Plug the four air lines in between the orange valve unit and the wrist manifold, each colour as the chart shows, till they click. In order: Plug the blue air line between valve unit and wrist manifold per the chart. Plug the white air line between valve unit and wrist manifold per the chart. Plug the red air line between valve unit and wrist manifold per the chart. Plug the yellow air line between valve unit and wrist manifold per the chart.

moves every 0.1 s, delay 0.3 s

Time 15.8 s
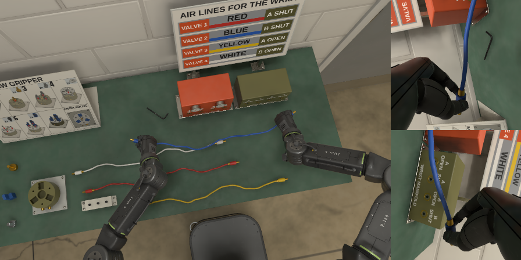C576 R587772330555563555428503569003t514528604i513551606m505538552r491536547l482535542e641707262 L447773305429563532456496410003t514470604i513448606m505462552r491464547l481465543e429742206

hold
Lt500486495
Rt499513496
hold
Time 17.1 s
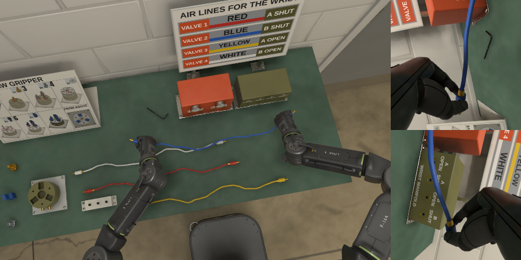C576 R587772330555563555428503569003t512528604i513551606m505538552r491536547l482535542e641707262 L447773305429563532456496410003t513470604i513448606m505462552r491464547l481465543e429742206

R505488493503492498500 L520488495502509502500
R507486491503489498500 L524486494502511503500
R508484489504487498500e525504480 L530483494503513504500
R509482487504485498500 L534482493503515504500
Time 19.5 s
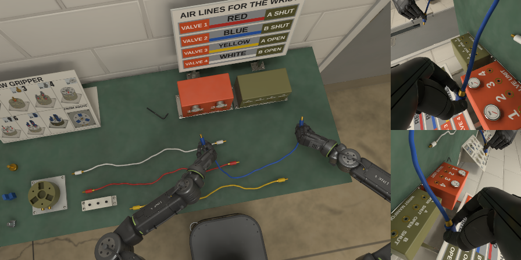C576 R598770320489545589401500488003t513528604i513550605m505538552r491536547l482535542e667721231 L508770304478545587403499476002t513470604i514449606m505462552r491464547l481465543e437749214

R494550534490497498500t502518493i503483493 L499550535490503498500
R493543534489499497500t502521491i504480491 L496544535489502498500
R493537532488500497500t502523490i504477490 L495537533488501497500
R494529529489500497500t503525488i505475488 L494529529488500498500
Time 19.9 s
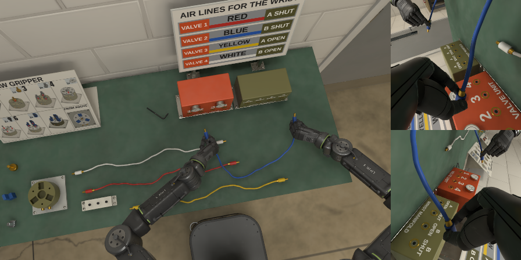C576 R597787330485551585402499483003t514528604i514550606m505538552r491536547l482535542e659732240 L511787314484551585402500482002t513470604i514449606m505462552r491464547l481465543e444751221

R494522525489500497500t503528487i506472486 L494522525489500498500
R496516520491500498500t503527487 L495516520490500498500
R496511515492501498500 L495510516492500499500
R497507511494501498500 L496506512494500499500
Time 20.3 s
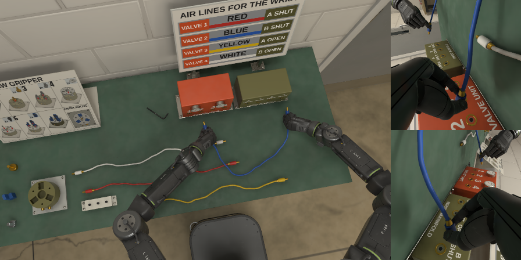C576 R595800341485563577402499482002t514529604i513550606m505538552r491536547l482535542e648736250 L509800325487563577401500483002t513470604i514449606m505462552r491464547l481465543e449745232

R497503507t502525488i505475487 L496503508
R498501503498500499500t501518493i503481492 Lt505472486
R499500501t500512496i502487495 L499500500499499500500t505474487i504526487
Lt504482493i503518493
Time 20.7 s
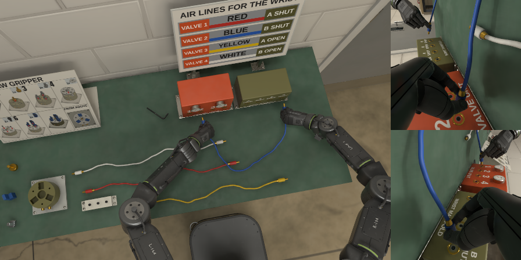C576 R594802345487567573402500482002t514529604i513550606m505538552r491536547l482535542e642736256 L508802329488568573401500483002t513470604i514449606m505462552r491464547l481465543e454736240

Rt502512496i499486495 Lt503487495i501514495
hold
L500499498
Li502514495
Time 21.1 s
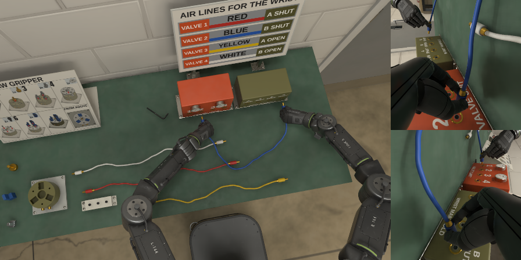C576 R594803345487568572402500482003t513529604i513551606m505538552r491536547l482535542e641736257 L508803330487568572402500482003t514470604i514448606m505462552r491464547l481465543e454735241

hold
R499498498
hold
hold
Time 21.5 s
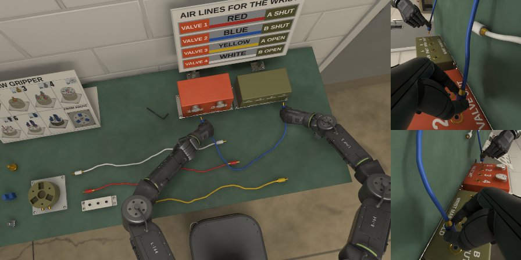C576 R594803345487568572402500482003t513529604i513551606m505538552r491536547l482535542e641736257 L508803330487568572402500482003t515470604i513448606m505462552r491464547l481465543e455735241

hold
R498500503 L501500503t500486495
R496501507 L502500508
R495501511 L502500512
R496501513 L501499513
R496500511 L500498511
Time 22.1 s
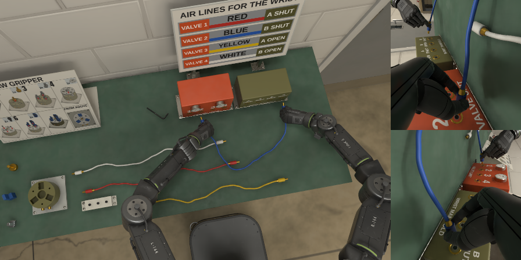C576 R594803346487568572402500482003t513529604i513551606m505538552r491536547l482535542e640736257 L508803330487568572402500482003t515470604i513448606m505462552r491464547l481465543e456734242

R497499508 L499498508
R498498505502501500500 L498497504501500500500
R499497503503501500500 L498498501503500500500t499486495
R500497500505500501500 L499499498505501501500
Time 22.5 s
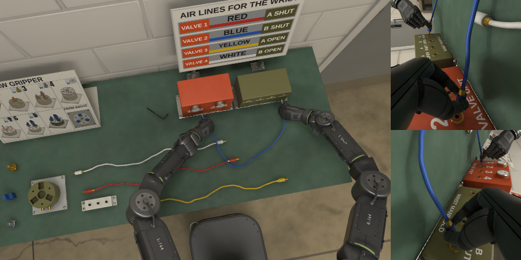C576 R593803350487568572402500482003t513529604i513551606m505538552r491536547l482535542e635738260 L509803335487568572402500483003t515470604i513448606m505462552r491464547l481465543e461730247

R500497499507500501500 L498499497507500501500
R500496499509500502500 L497498497509500502500
R501496499510500502500 L496498498511500502500t500485494i503516494
R501496500510500502500 L495498499510500502500t500482493i503519493
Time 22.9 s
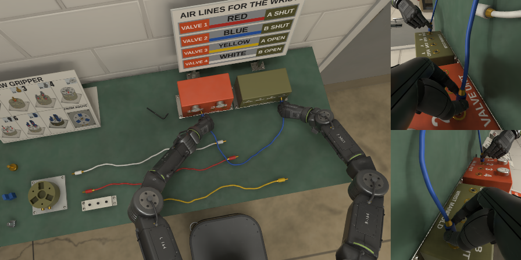C576 R592803351486565575402500482003t513529604i514551606m505538552r491536547l482535542e635739259 L508803336487565575401500483003t514470604i513448606m505462552r491464547l481465543e460733245

R501498500508500501500 L495499500509500501500t500479491i504521491
R501498500506501501500 Lt501477490i505524490
Ri501487495 Lt502474488i505526487
Rt501514495i502485495 Lt503472486i506529485
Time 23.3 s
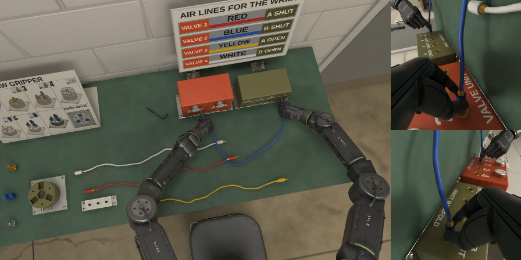C576 R593802352485557581402500482002t514529604i514550606m505538552r491536547l482535542e637742257 L507802336486557581401500483003t514470604i513449606m505462552r491464547l481465543e458743239

Rt502517493i503482493 Lt502472486
R499499500500500500500t502520492i504479491
Rt502522490i504476489
Rt502524489i505474487
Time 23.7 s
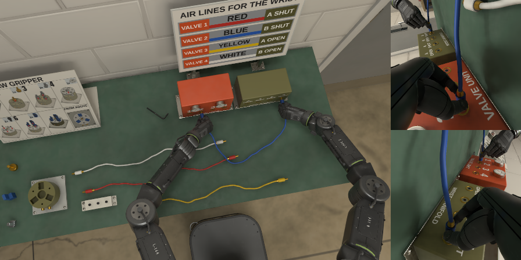C576 R593802352486554583401500483002t514529604i513551606m505538552r491536547l482535542e637743256 L507802336486555582401500483002t514470604i513449606m505462552r491464547l481465543e458744238

Rt503527487i505472485
hold
R500499500 L498499500
R500499502 L497499501
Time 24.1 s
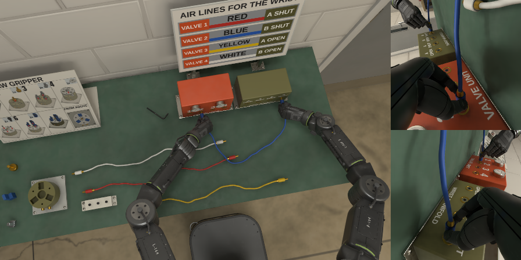C576 R593802352485555583401500483002t514530604i514550606m505538552r491536547l482535542e637743256 L507802336486555582401500483002t513470604i513449606m505462552r491464547l481465543e458744238

R500499504 L497499503
R499498506 L497499506
R499498508 L497498508
R498499509 L497499509
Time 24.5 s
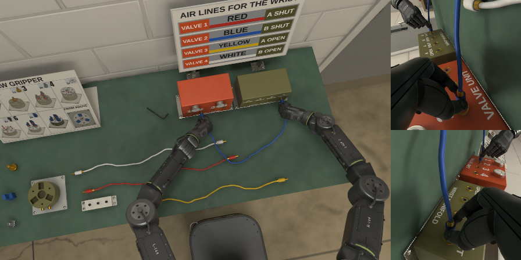C576 R593802352485555583402500483002t514530604i514550606m505538552r491536547l482535542e636743257 L507802336486555582401500483002t513470604i513449606m505462552r491464547l481465543e458744239

R498499509 L496499509
R498500510 L496499510
R498500511 L496500512
R498500511
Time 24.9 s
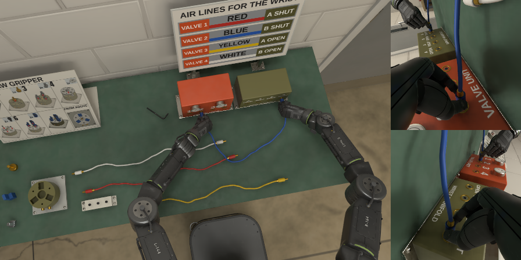C576 R593801353485555582402499482002t515530604i514550606m505538552r491536547l482535542e633743258 L507802338486555582401500483002t513470604i513449606m505462552r491464547l481465543e459741241

L496500510
R499501506 L497500506
R500500501 L498500502
R500500498 L499500499
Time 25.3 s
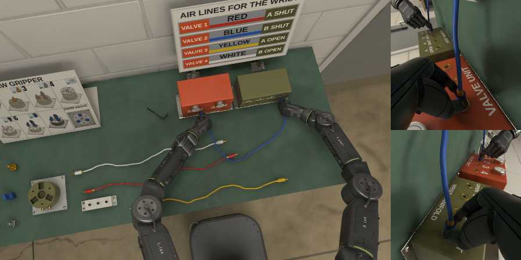C576 R592801355485555582402499482002t516530604i514550605m505538552r491536547l482535542e630743260 L506802339486555582401500484002t515470604i513449606m505462552r491464547l481465543e461739243

R501500496 L499500496
R501500494t500527487 L499500495
R501500494 L499499494
Lt503473487
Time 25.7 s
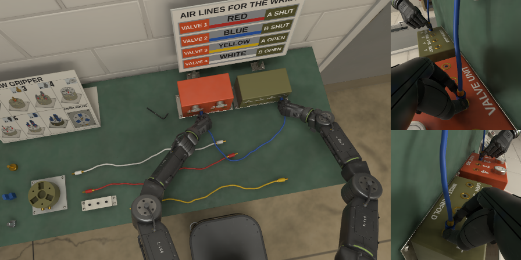C576 R592801355485555583402500483002t515529604i514550605m505538552r491536547l482535542e633743259 L506802339486555582401500483002t514470604i513449606m505462552r491464547l481465543e460741242

R501499495
hold
hold
R500499497t502521491i504478490 L499498497t503479491i504523490
